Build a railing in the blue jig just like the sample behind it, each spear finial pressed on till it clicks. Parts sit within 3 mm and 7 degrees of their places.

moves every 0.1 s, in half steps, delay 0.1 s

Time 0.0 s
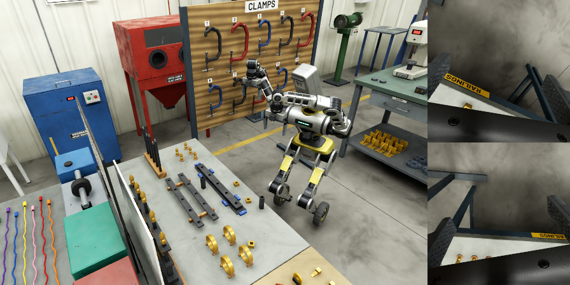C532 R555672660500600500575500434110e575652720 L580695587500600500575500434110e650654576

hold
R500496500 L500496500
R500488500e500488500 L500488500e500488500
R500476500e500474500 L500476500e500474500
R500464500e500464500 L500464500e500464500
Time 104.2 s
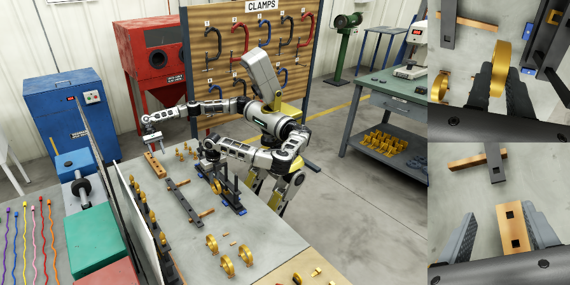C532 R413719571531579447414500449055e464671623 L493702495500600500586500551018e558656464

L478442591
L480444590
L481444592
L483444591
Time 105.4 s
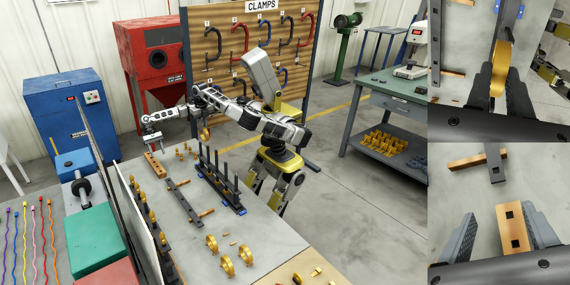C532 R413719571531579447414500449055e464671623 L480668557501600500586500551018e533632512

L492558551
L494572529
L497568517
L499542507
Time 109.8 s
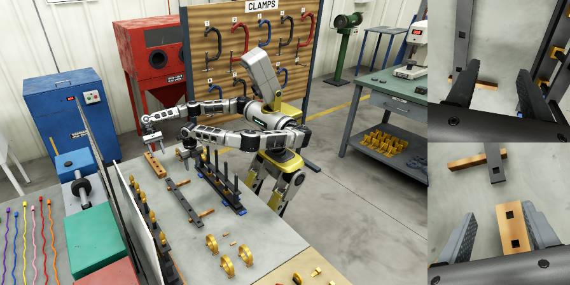C532 R413719571531579447414500449055e464671623 L467706519500600500586500550045e533651491

L530532407e541514438
L530534407e541516444
L530532407
L529530405
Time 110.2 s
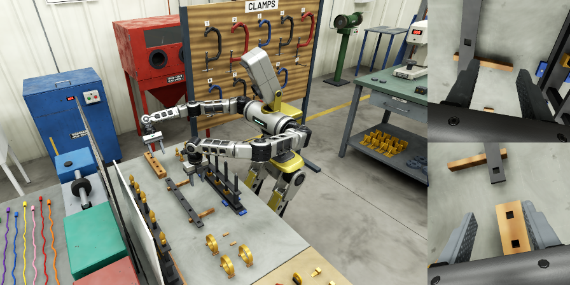C532 R413719571531579447414500449055e464671623 L474714499500600500586500550045e543654478

L528528404
L526526404
L526522403
L522520400
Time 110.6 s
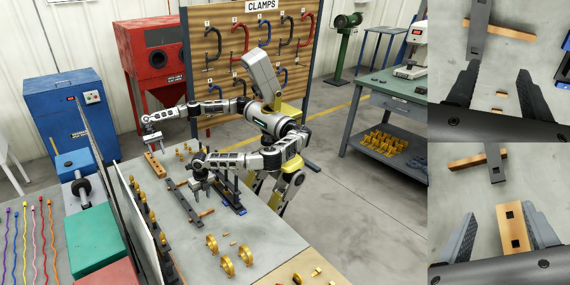C532 R413719571531579447414500449055e464671623 L480720478500600500586500550045e552658468

L519518399
L519518399
L518516402
L514512415
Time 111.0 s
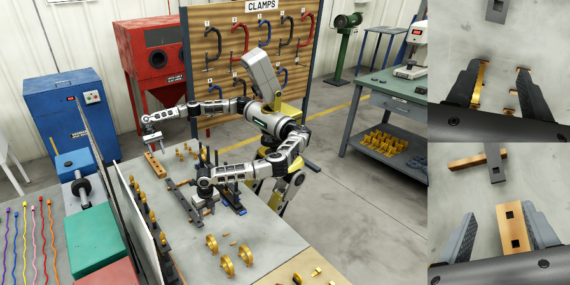C532 R413719571531579447414500449055e464671623 L485724455500600500586500550045e557662464

L511510432
L506504462
hold
hold
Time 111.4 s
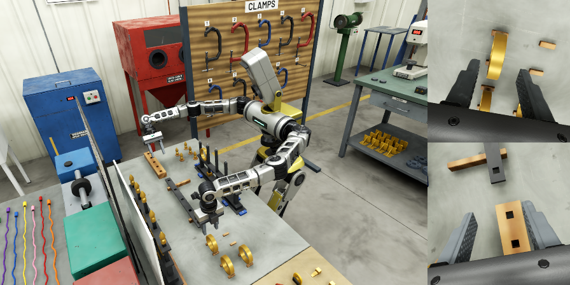C532 R413719571531579447414500449055e464671623 L488726441500600501586500550045e556664465

hold
L499528498
L499554498500498500500
L498556501
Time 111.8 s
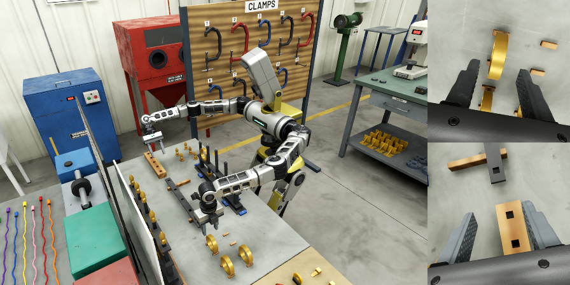C532 R413719571531579447414500449055e464671623 L488728441500600500586500550045e556665465

L499540498
L500520500
hold
hold
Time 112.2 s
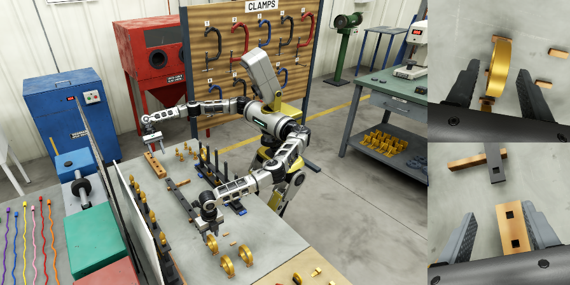C532 R413719571531579447414500449055e464671623 L488737440500600500586500551045e554670466

L500500500
L500500500500500500460
L500500500500500500460
L500500500500500500467
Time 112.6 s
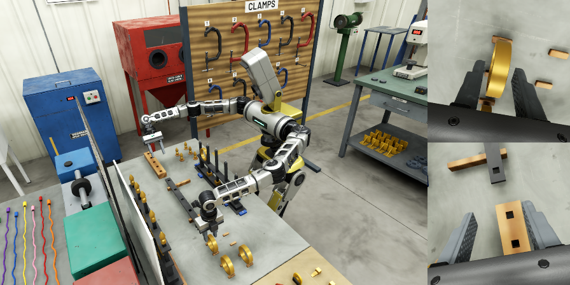C532 R413719571531579447414500449055e464671623 L488737441500600500586500551019e554670466

hold
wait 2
L501478506
L499454516
L494438541
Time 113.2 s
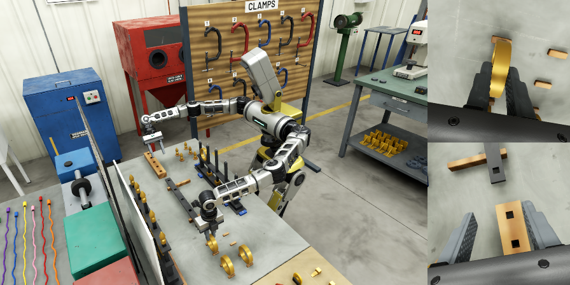C532 R413719571531579447414500449055e464671623 L488736441500600500586500551018e555669465

L490434565e507454496
L488434580
L490436583
L490438583
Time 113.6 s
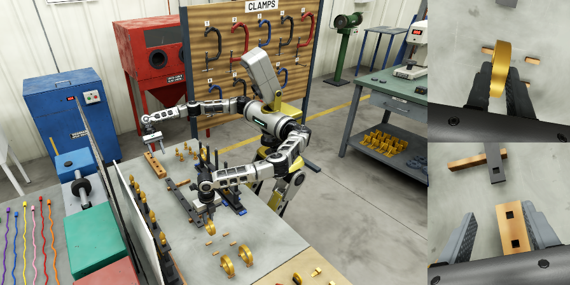C532 R413719571531579447414500449055e464671623 L486722454500600500586500551018e557660464

L489438586
L490440588
L489440586
L489442586
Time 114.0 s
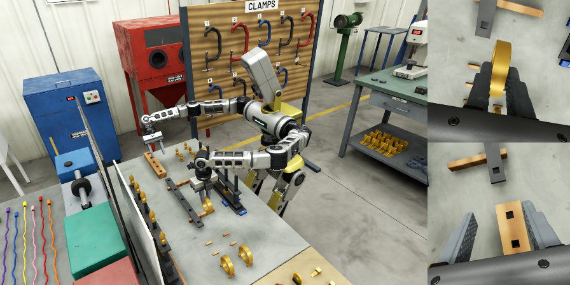C532 R413719571531579447414500449055e464671623 L483709472500600500586500551018e555653467

L490442588
L492444589
L492444587e475462539
L491446589
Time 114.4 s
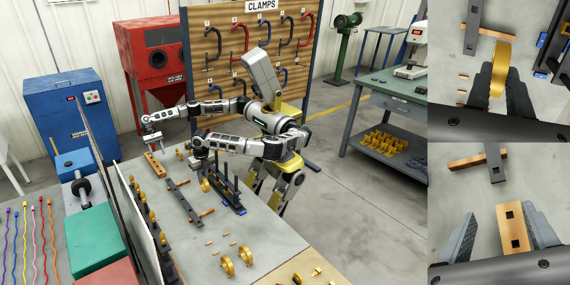C532 R413719571531579447414500449055e464671623 L481696492500600500586500551018e550646473

L491446591
L493448590
L494450592
L497454593
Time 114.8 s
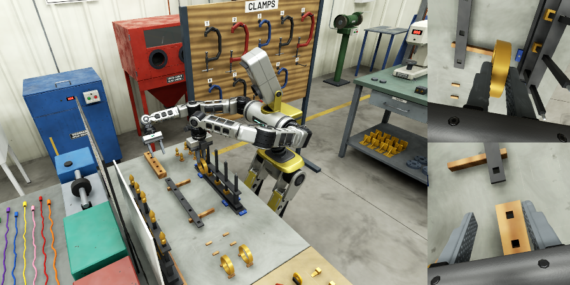C532 R413719571531579447414500449055e464671623 L479684511500600500586500551018e544638483

L498456595
L503460597
L511470595
L526488585
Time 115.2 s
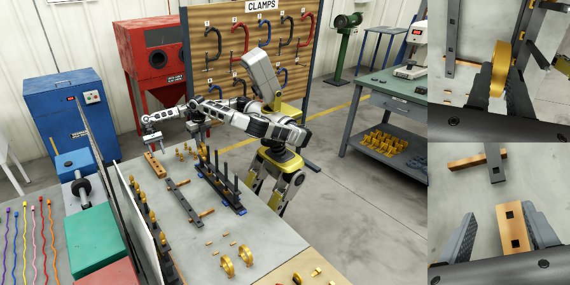C532 R413719571531579447414500449055e464671623 L478675533500600500586500551018e539633496

L540508572
L547524550
L547530532
L529520514e507496488
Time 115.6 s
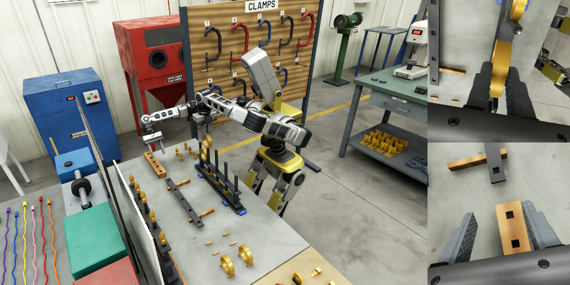C532 R413719571531579447414500449055e464671623 L485676549500600500586501551018e538631500

L511508504e504494498
hold
hold
hold
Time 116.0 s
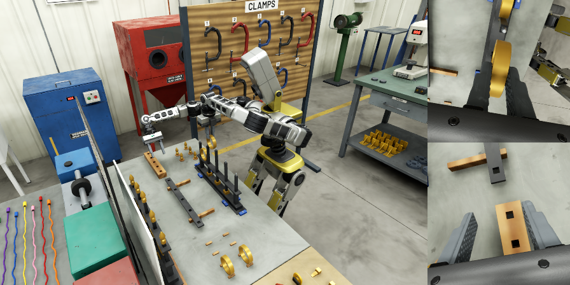C532 R413719571531579447414500449055e464671623 L489679551500600500586500551018e539630498

L500498500
L500504500
L500516500
L500532500
L500544500
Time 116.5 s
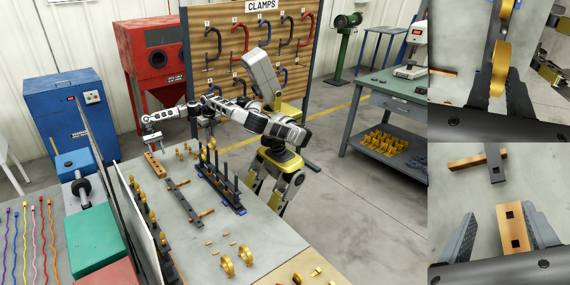C532 R413719571531579447414500449055e464671623 L489681551500600500586500551018e539631498

L499554498
L499558498
L500562500
L500562500
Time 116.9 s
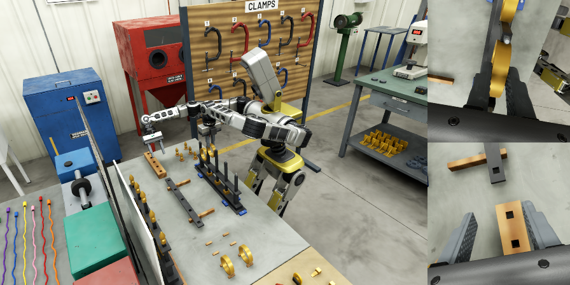C532 R413719571531579447414500449055e464671623 L489693550500600500586500551018e537636496

L500562500
L503562501
L500554500
L500534500
